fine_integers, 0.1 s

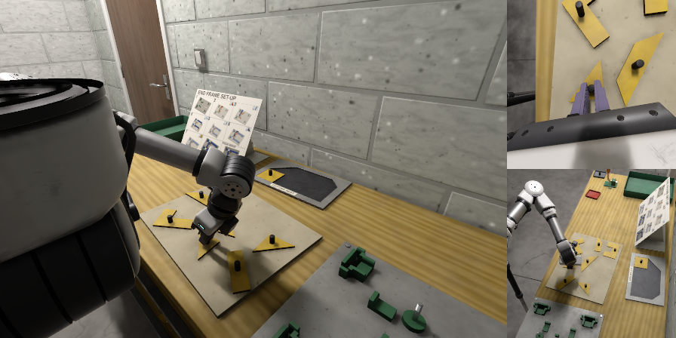R 507 236 34, -10 46 -88, 98 21 0, 12. Base. Camera 251 -205 472, 61 64 -46, 71 -70 -3
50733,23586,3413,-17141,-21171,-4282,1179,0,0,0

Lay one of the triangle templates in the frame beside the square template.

51018,23661,5513,-17239,-21104,-4307,0,-2,0,0
